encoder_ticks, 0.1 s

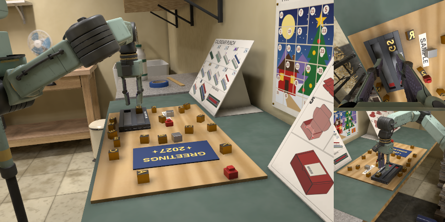R joints 39 110 -78 120 -67 91 11, 585 170 937, 0 0 -100, 95 -31 0, 34. Torso joints 618. Camera 584 -831 1177, 12 95 -28, 99 -14 -7
2489,3299,1165,3408,1290,3078,2177,34,618

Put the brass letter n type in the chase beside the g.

2561,3293,1201,3476,1307,3081,2442,34,619
